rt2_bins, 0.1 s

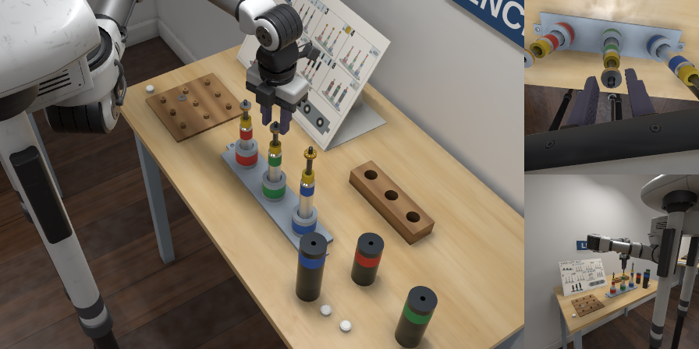R 575 -73 232, 0 0 -100, 33 -95 0, 32. Base. Camera 67 -784 1074, 37 55 -75, 83 -55 0

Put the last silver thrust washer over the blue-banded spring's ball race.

0 128 134 134 128 128 129 180 128 128 128
